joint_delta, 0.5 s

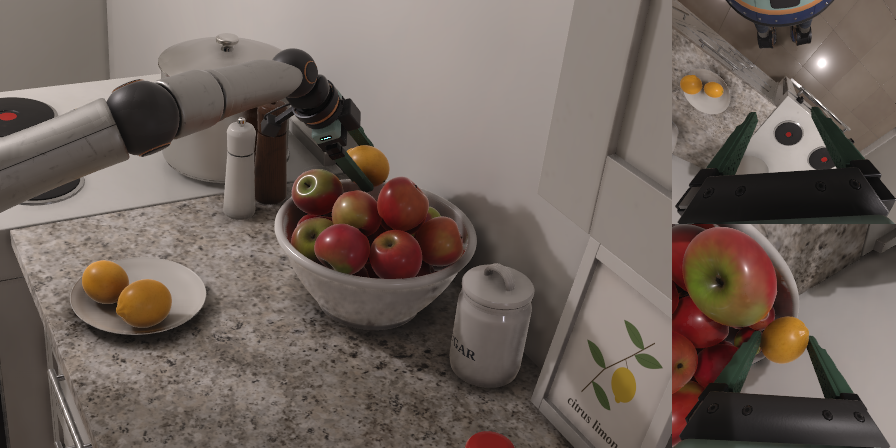R joints -56 131 31 48 -71 47 -108, 614 -620 184, 51 -37 -78, 86 30 42, 67. L joints 145 4 -105 74 -35 97 -113, 347 -21 353, 0 0 -100, 0 100 0, 80. Torso joints 373. Camera -765 -993 920, 82 25 -51, 33 -94 7

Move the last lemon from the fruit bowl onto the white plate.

R727460458714455668479497 L500501500502500499501500
